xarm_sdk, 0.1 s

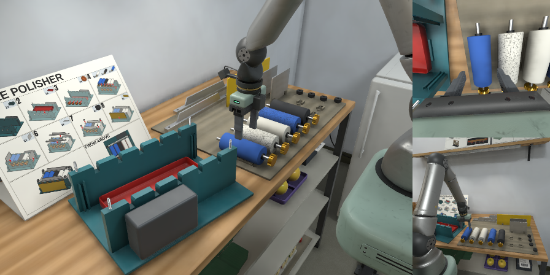R 466 -11 922, 0 0 -100, 0 -100 0, 66. Base. Camera 35 725 1408, 53 -67 -52, -79 -61 0
arm.set_servo_cartesian([466.5, -11.5, 922.5, -180.0, 0.0, -0.1])
arm.set_gripper_position(506)
base.move(0.0, 0.0, 0.0)

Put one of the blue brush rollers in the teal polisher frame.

arm.set_servo_cartesian([466.5, -11.5, 912.4, -180.0, 0.0, 0.0])
